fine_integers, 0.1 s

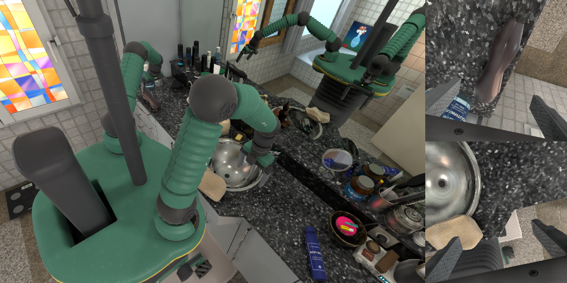R 407 -191 1063, 0 0 -100, 0 -100 0, 110. L 432 723 967, -2 43 -90, -100 -8 -2, 110. Base. Camera -69 -439 1743, 49 50 -72, 77 -63 9
40680,-19131,106261,31413,0,-23,11000,43190,72260,96671,-20518,18937,4452,11000,0,0,0

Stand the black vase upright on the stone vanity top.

40677,-19124,106260,31412,0,-32,11000,43495,75964,94607,-19199,19760,4687,11000,5,0,0
